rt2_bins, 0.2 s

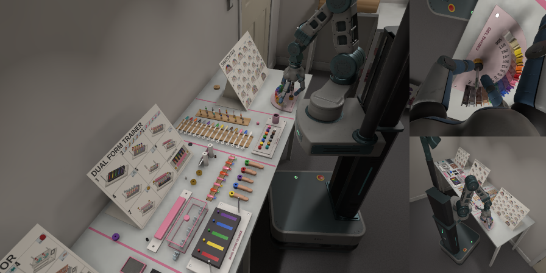R 153 -289 839, -2 -3 -100, 82 -57 0, 24, tips 0 -22 158, 124 0 138, 0 21 157, -124 0 138. Base. Camera 405 1003 1721, 15 -72 -68, -99 -11 -10

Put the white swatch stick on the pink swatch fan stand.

0 128 128 138 128 128 128 174 128 114 127 128 128 128 128 143 128 128 128 128 128 128 128
